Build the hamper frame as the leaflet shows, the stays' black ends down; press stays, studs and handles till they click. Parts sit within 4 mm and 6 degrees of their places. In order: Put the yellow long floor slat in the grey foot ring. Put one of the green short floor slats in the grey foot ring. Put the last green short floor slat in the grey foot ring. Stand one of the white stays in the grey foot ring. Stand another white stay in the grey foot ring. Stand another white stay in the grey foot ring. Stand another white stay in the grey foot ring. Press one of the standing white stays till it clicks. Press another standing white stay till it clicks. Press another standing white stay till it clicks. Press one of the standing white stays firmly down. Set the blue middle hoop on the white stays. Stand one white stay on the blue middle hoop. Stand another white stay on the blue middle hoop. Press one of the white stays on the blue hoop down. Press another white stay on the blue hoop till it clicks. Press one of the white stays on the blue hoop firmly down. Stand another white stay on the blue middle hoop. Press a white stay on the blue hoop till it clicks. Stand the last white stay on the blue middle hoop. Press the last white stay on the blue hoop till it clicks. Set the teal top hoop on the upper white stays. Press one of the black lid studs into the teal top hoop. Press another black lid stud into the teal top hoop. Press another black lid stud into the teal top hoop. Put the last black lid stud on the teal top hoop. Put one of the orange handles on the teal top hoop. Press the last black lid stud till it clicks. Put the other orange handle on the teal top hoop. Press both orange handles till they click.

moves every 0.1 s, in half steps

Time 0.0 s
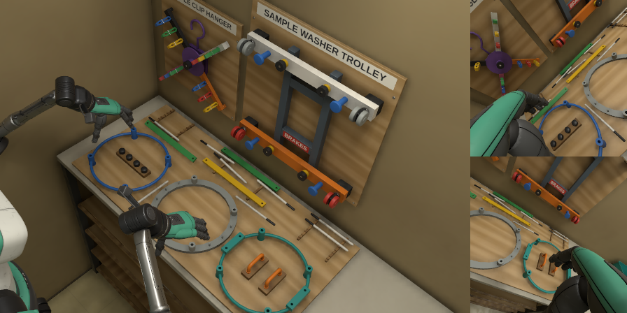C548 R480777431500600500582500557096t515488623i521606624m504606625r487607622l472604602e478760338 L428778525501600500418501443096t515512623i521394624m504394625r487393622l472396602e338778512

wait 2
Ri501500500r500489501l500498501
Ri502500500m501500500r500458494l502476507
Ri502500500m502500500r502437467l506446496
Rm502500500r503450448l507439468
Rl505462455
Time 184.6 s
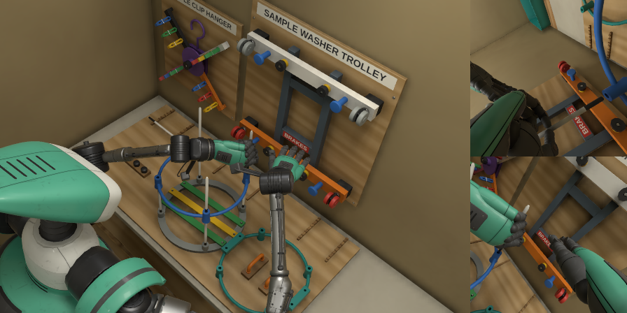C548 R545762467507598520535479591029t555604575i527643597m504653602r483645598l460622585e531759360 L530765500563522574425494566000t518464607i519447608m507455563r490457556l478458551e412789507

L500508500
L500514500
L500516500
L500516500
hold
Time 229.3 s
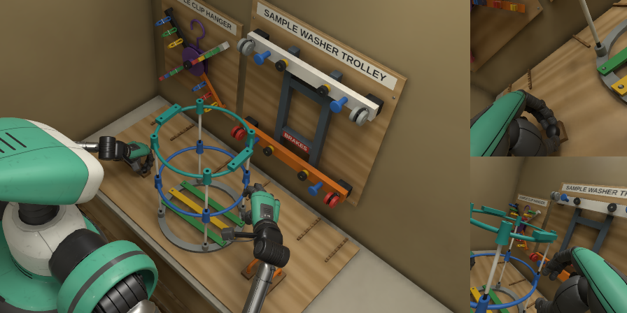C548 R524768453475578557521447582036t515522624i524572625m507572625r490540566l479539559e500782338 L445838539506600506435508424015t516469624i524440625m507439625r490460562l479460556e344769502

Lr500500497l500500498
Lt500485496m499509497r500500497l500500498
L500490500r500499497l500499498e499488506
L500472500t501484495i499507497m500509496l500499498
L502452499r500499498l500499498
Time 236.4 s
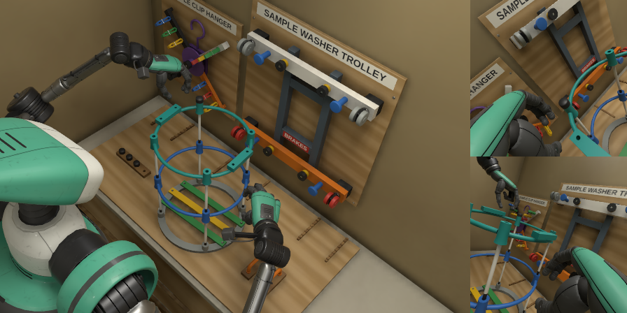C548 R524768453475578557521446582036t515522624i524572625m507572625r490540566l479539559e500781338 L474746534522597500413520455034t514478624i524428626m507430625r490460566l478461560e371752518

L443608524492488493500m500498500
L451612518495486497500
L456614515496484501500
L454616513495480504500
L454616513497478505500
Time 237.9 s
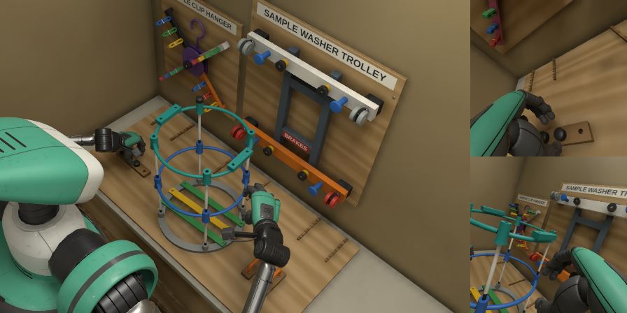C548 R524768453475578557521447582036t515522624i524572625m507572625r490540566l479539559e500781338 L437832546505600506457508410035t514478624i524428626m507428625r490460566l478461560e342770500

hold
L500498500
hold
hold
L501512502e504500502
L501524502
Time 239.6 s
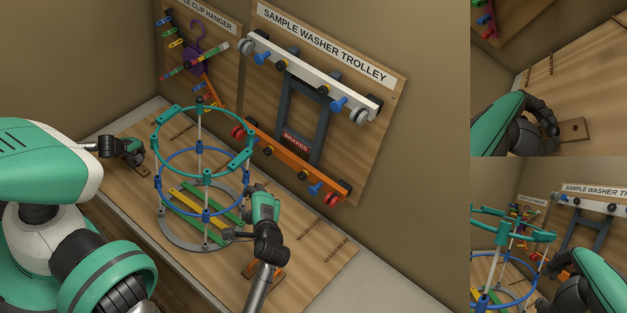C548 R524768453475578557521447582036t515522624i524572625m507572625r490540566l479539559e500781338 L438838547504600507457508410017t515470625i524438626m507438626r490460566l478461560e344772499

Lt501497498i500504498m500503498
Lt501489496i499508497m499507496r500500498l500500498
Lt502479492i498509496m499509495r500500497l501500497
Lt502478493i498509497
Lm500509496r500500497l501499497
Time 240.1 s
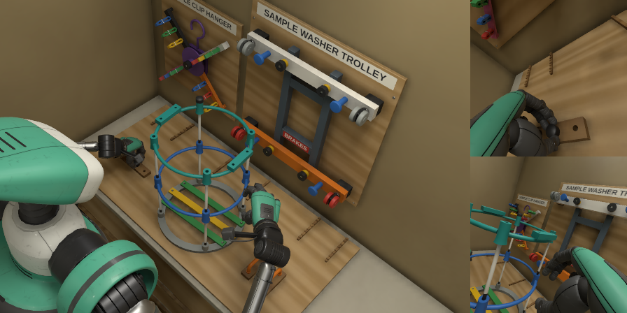C548 R524768453475578557521447582036t515522624i524572625m507572625r490540566l479539559e500781338 L438838547504600507457508410014t515469624i524440625m506439625r490460563l479461557e344772499

Li498510497r500500497
Ll500500498
Lr500500497l500500498
L500496500
L500480500r500499497l500499498
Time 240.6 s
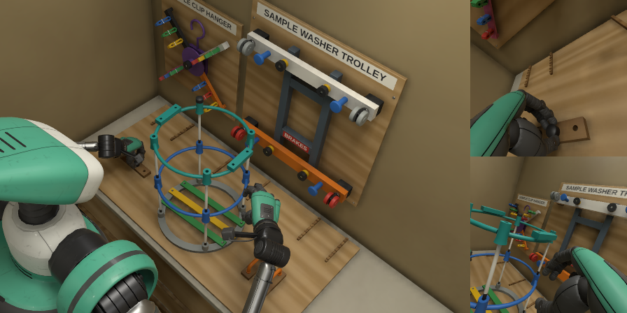C548 R524768453475578557521447582036t515522624i524572625m507572625r490540566l479539559e500781338 L438838547504600507457508410014t515469624i524440625m507439625r490460559l479460554e344772499

L502460499
L505442491498504501500
L512430480494510505500r500499499l500499499
L521412468489520509500
L527398456486526511500
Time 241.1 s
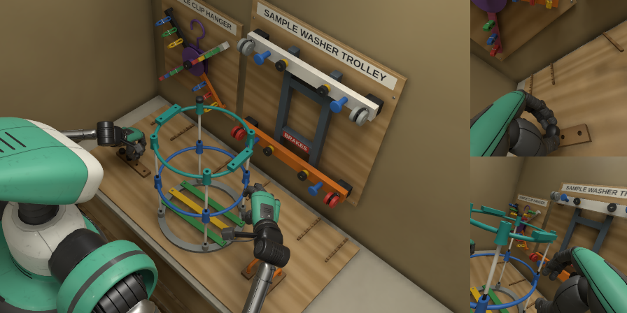C548 R524768453475578557521447582036t515522624i524572625m507572625r490540566l479539559e500781338 L440821542501600503450503413014t515469624i524440625m507439625r490459557l478459552e343766503

L522390450483532511500r499499499l500499499
L516388449482536509500
L510388451482536506500
L503386452484538505500
L499386453484540502500
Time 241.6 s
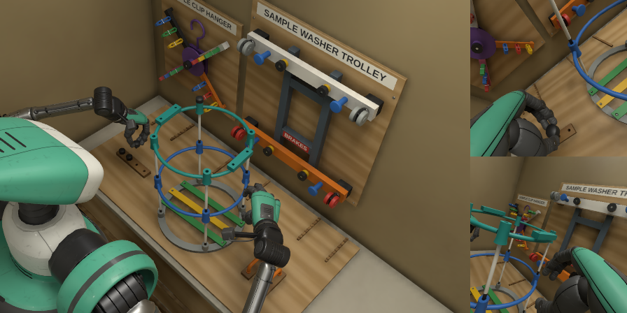C548 R524768453475578557521447582036t515522624i524572625m507572625r490540566l479539559e500781338 L443791529492599490426487434014t515469624i524440625m507439625r490458556l478458551e346758509

L496384452486542498500e511468517
L496386452489544496500
L500386452492544493500
L511390446496542488500
L523394441500542484500
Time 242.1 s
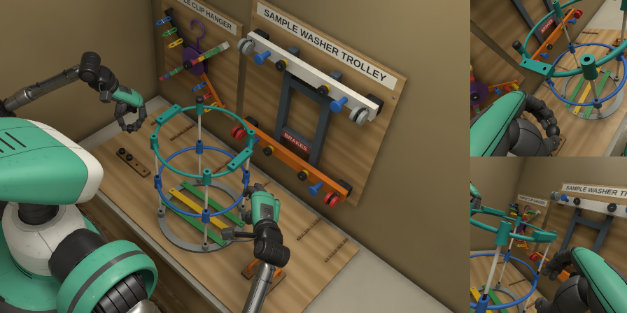C548 R524768453475578557521447582036t515522624i524572625m507572625r490540566l479539559e500781338 L444761515492599487406488469014t515469624i524440625m507439625r490458556l478458551e351753513

L535402437506540482500
L549410433511538481500
L563424431512534483500
L568442434512530483500
L554478452509520488500
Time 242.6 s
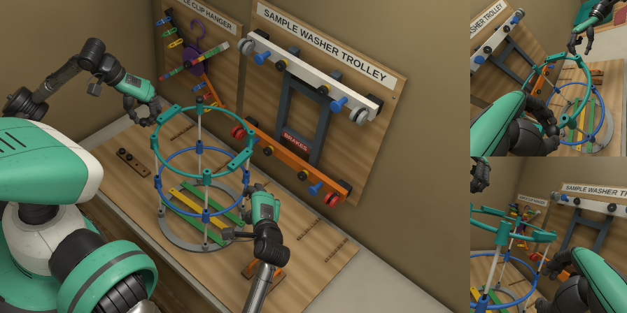C548 R524768453475578557521447582036t515522624i524572625m507572625r490540566l479539559e500781338 L458738498505600498400505502014t515469624i524440625m507439625r490458556l478458551e374750519

L532510473505510493500
L511514489502504496500
L502506499
hold
hold
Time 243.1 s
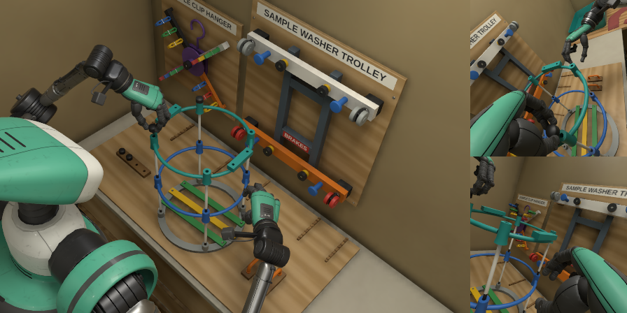C548 R524768453475578557521447582036t515522624i524572625m507572625r490540566l479539559e500781338 L462740494508600500401508507014t515469624i524440625m507439625r490458556l478458551e377751518

L502510499
L502520499
L500520500
L498516501
L498510501
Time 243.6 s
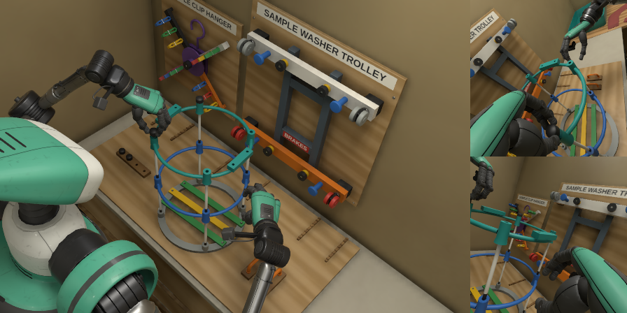C548 R524768453475578557521447582036t515522624i524572625m507572625r490540566l479539559e500781338 L463743494508600500401508507014t515469624i524440625m507439625r490458556l478458551e375753518

hold
hold
hold
L500504500498500501500
L500508500497500502500
L500506500497500502500
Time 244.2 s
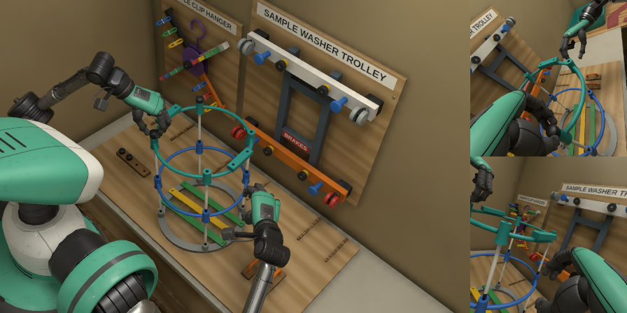C548 R524768453475578557521447582036t515522624i524572625m507572625r490540566l479539559e500781338 L463745494507600499401507507014t515469624i524440625m507439625r490458556l478458551e374754518

hold
hold
Lt501484495i499508498m499507498r500499500
L500498500t500495498i500503499m500502499
Lt500501500i500499500m500499500r500501500
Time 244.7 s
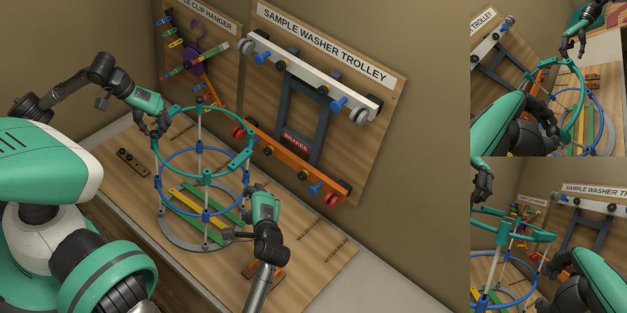C548 R524768453475578557521447582036t515522624i524572625m507572625r490540566l479539559e500781338 L463745494507600498400507507015t515469624i524440626m506439625r490457556l478458551e375754518

Lt500501500r500501500
Lt500501500i499498500m500498500
Lt500502500i500498500m500498500
Lt500505500i500493500m500494500r500500501l500501501
Lt501506500i500493500r500502503l501503503
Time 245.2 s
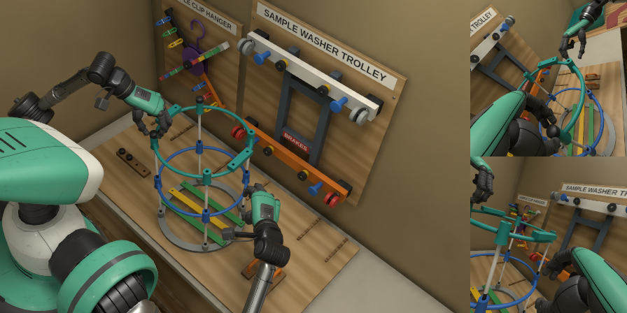C548 R524768453475578557521447582036t515522624i524572625m507572625r490540566l479539559e500781338 L463745494507600498400507507022t515473624i524436626m506435625r490458556l478458551e375754518

Lt501503500m500496500r500501506l500501503
Lt500501500r500501504l501501505
Lr500500503l501501504
Lr500500502l500500503
L498496501r500500502l500500502
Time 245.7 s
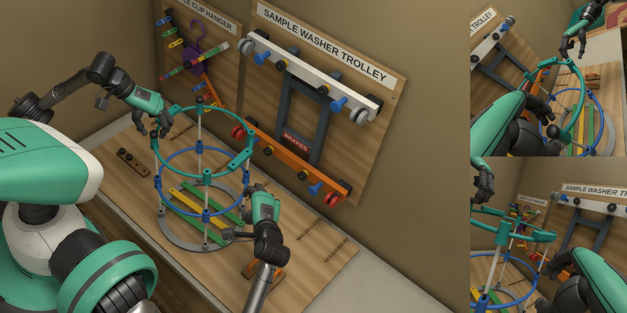C548 R524768453475578557521447582036t515522624i524572625m507572625r490540566l479539559e500781338 L463745494507600498400507507030t515476624i524430626m506431625r490460562l478460557e375754518

L493484501r500500502l500500502
L486476501r500500502l501501502
L477486503r500500502
L471504502
L480516503r500500501
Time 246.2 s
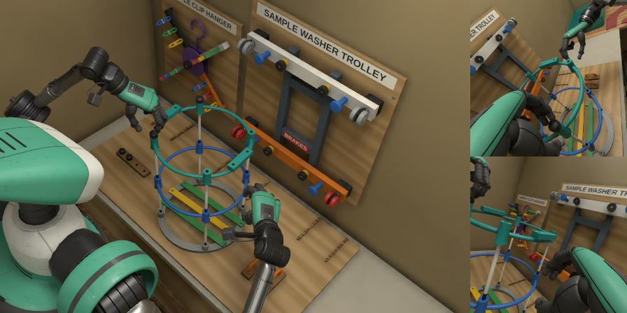C548 R524768453475578557521447582036t515522624i524572625m507572625r490540566l479539559e500781338 L459742494507600498400507507030t515476624i524430626m506431625r490460565l479461559e371753518

L491522502
L497528500
L500532500
L500530500m500495504
L501512502
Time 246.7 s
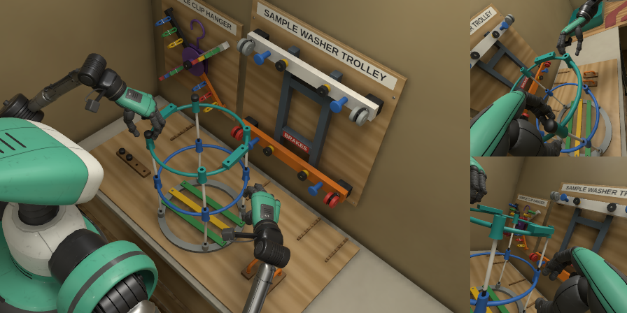C548 R524768453475578557521447582036t515522624i524572625m507572625r490540566l479539559e500781338 L457748495507600498400507507031t515476624i524429626m506430625r490460566l479461560e367755517

Li500502499
hold
Lm500501500
Lm500502500
Li500501500m500503499
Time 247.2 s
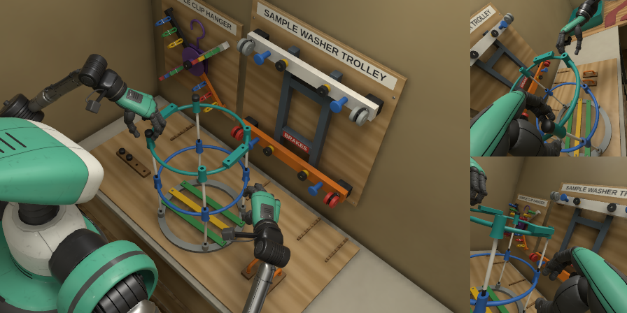C548 R524768453475578557521447582036t515522624i524572625m507572625r490540566l479539559e500781338 L457748495507600498400507507032t515476624i524431625m506428626r490460566l479461560e368755517

L498492501
L498478501m500503499
L499466498m500503499
L499464498m500503499
L499472498
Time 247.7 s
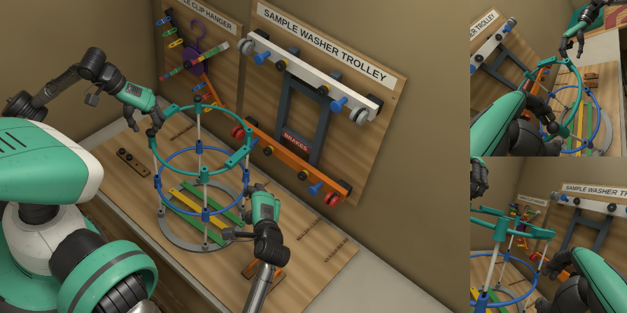C548 R524768453475578557521447582036t515522624i524572625m507572625r490540566l479539559e500781338 L457742495507600498400507507031t515476624i524431625m506430625r490460566l479461560e371752518

Lm500503499
Li500499500m500499500
hold
hold
L500512500
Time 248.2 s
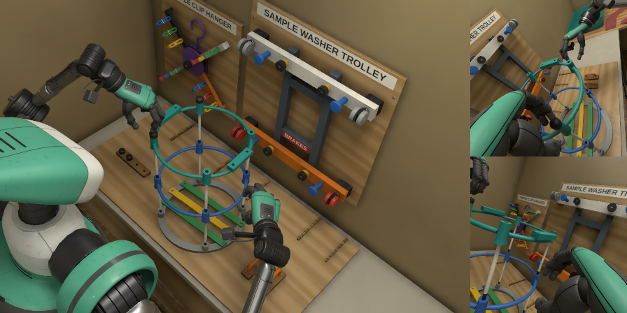C548 R524768453475578557521447582036t515522624i524572625m507572625r490540566l479539559e500781338 L457741495507600498400507507030t515476624i524430625m506431625r490460566l479461560e372752518

L499524498
L499526498
L498526501m500499501
L498536501i500500501
L498542501
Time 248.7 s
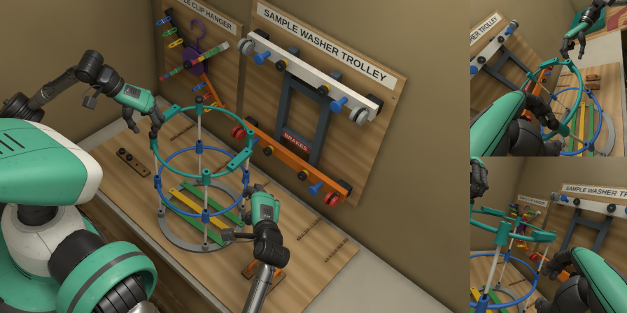C548 R524768452475578558521446582036t515522624i524572625m507572625r490540566l479539559e500781338 L457743494511599498401511507029t515476624i524432624m506433623r490460566l479461560e368754517

L500542503m501497503
Lm501496504
Li500498502m501495504
hold
L502502506500500500500t500501500i500496502m501492505
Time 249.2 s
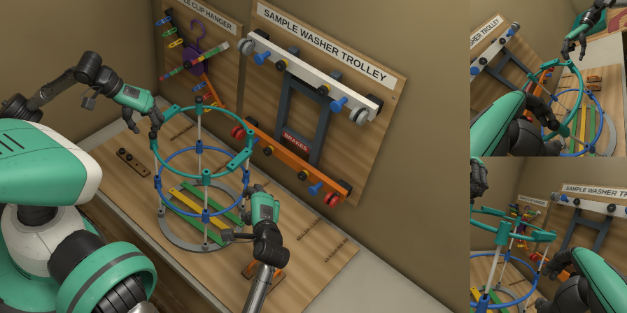C548 R524768452475578558521446582036t515522624i524572625m507572625r490540566l479539559e500781338 L457743494512599498401512507029t515476624i524432625m506433624r490460566l479461560e367754517

Li500496502
Li500498500m500493503
R500500500 Li500500499m500499500
L500504497i500501499m500501500
L502500499t500501500i500499499m500501498
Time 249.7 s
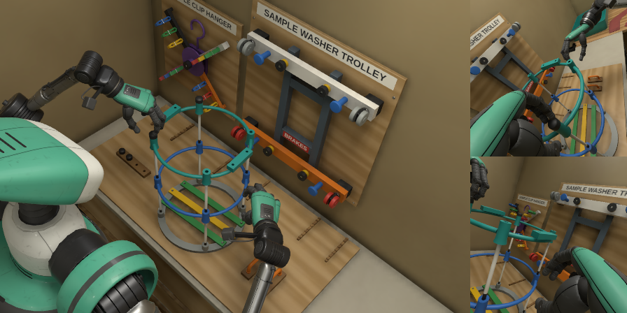C548 R524768453475578557521447582036t515522624i524572625m507572625r490540566l479539559e500781338 L458744495513599498401513507035t515477624i524429625m507426627r490460566l479461560e367755517

L498484501
L495468507t500501500i500499500m500501498
L478474530498496497500m500501499
L460496556497490492500m500501500
L453532573497486492500
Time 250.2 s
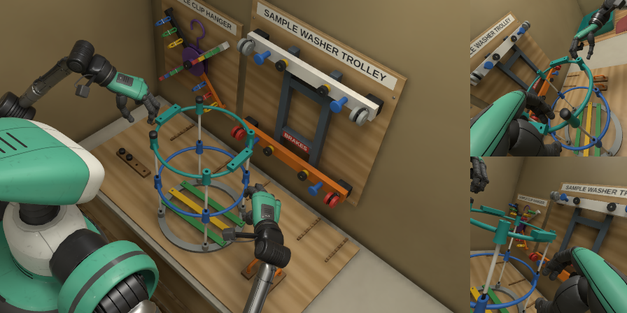C548 R524769453475578558521447582036t515522624i524572625m507572625r490540566l479539559e500781338 L452740503516599497401516501035t515478624i524428625m507427625r490460566l479461560e362753516

L452564575496486495500
L459584571496484495500
L468592563498482497500e422528449
L473598557497480500500e448540450
L476602554498480501500
